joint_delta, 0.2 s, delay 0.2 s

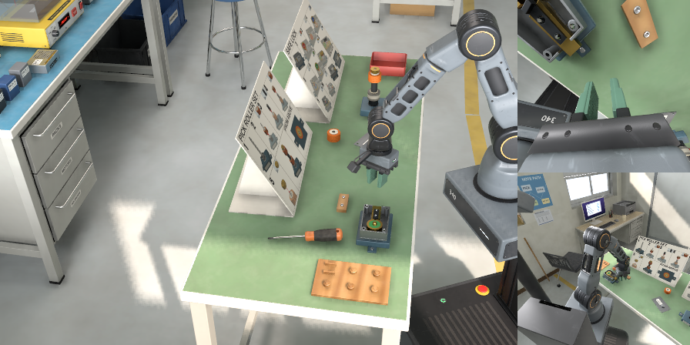R joints 24 17 130 1 33 -59, 374 -135 904, 1 1 -100, 57 -82 0, 23. Torso joints 500. Base. Camera 1055 1266 2142, -19 -77 -61, -96 28 -5

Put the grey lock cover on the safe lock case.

R656517474489511604505 B500500500
